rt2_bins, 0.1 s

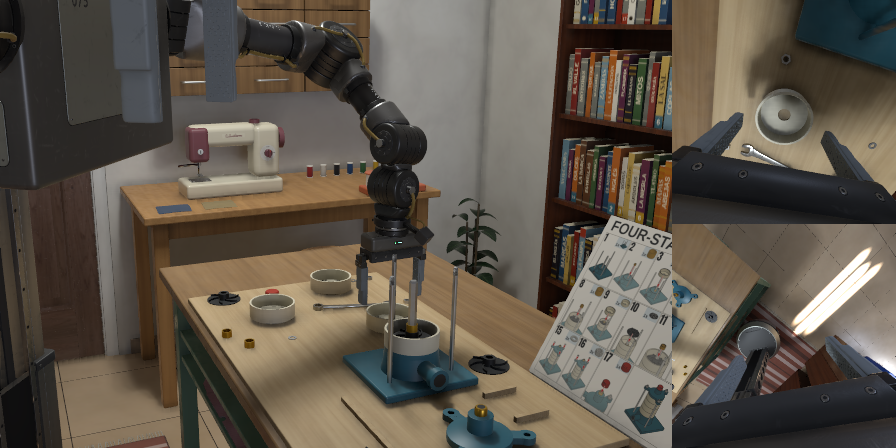R 425 -434 537, 0 0 -100, 0 -100 0, 110. L 428 464 80, 0 0 -100, -78 -63 0, 108. Base. Camera 622 -880 579, -21 94 -26, 98 22 0

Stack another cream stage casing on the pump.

0 128 128 128 128 128 128 0 128 128 121 128 128 128 4 128 128 128
